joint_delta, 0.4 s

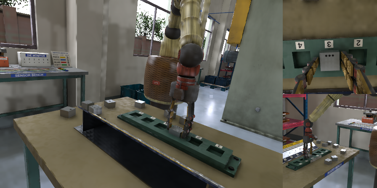R joints -29 54 26 59 0 41 37, 655 351 902, -1 0 -100, 13 99 0, 58. Torso joints 413. Base. Camera 1219 521 1176, -82 -51 -26, -55 83 10

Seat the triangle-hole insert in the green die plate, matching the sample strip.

R500450510538500501529509 B500500500
